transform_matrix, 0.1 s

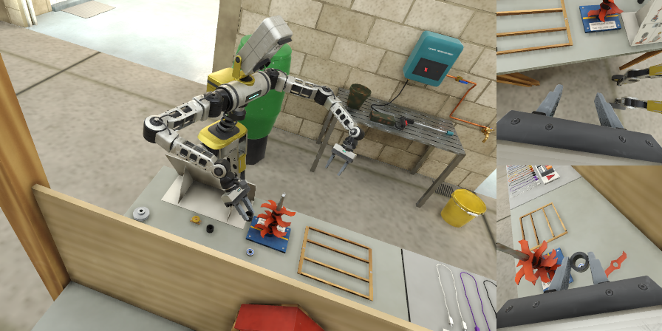R 471 -425 258, 73 8 -68, 11 -99 0, 33. L 576 145 219, -1 -50 -87, -100 1 0, 60. Base. Camera 812 -1104 1169, -37 65 -66, 76 62 18
right matrix: 0.677 0.110 0.728 0.471 0.077 -0.994 0.079 -0.425 0.732 0.003 -0.681 0.258; gripper: 0.033
left matrix: -0.007 -1.000 -0.005 0.576 -0.866 0.009 -0.501 0.145 0.501 0.001 -0.866 0.219; gripper: 0.060
base: 0.000 0.000 0.000

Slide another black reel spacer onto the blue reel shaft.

right matrix: 0.656 0.264 0.707 0.474 0.182 -0.965 0.192 -0.402 0.732 0.003 -0.681 0.275; gripper: 0.000
